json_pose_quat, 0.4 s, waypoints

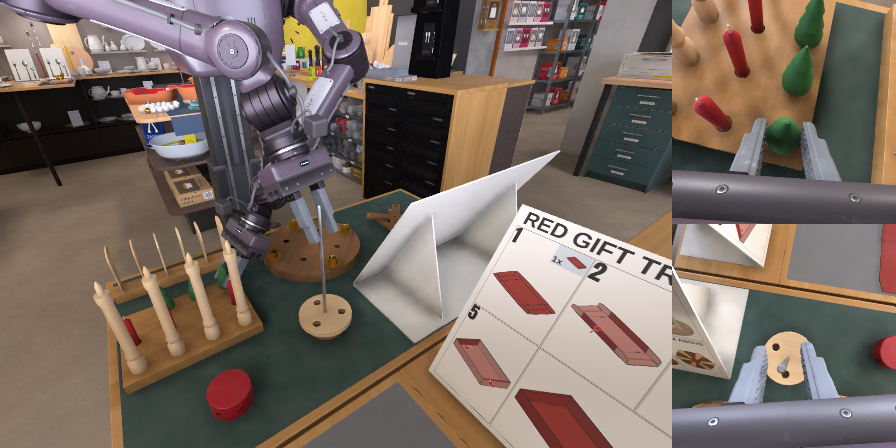R 642 -73 216, 45 12 -88, 26 -97 0, 30. L 439 -202 41, 10 -63 -77, -99 -17 1, 30. Base. Camera 1029 -287 483, -73 46 -50, 54 84 -3
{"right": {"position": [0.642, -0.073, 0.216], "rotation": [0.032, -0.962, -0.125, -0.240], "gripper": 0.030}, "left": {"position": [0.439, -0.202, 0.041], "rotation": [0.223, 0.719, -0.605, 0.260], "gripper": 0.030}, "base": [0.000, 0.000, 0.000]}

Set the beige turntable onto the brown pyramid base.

{"right": {"rotation": [0.032, -0.962, -0.126, -0.239], "gripper": 0.000}, "left": {"position": [0.438, -0.203, 0.041], "rotation": [0.222, 0.719, -0.606, 0.260], "gripper": 0.000}}
